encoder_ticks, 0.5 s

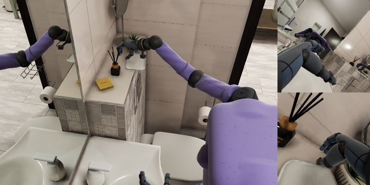R joints 66 47 -14 79 34 -69 12, 660 -521 1174, 46 -12 -88, 85 -22 47, 25, tips 17 17 106, 26 58 107, 7 58 107. L joints -2 29 -18 144 15 -25 91, 400 104 1077, 33 -95 0, -92 -32 -24, 83, tips 17 11 104, 26 -92 107, 7 -92 107. Torso joints 333. Camera 364 656 1985, 13 -73 -67, -98 -18 0
2804,2586,1893,2951,2439,1262,2188,25,17,17,106,26,58,107,7,58,107,2027,2379,1841,3687,2215,1766,3087,83,17,11,104,26,-92,107,7,-92,107,333

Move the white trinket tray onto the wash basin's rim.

2479,2671,2074,3251,2325,1426,2375,20,17,22,105,26,58,106,7,58,106,2027,2379,1841,3686,2215,1767,3087,83,17,11,104,26,-92,107,7,-92,107,334
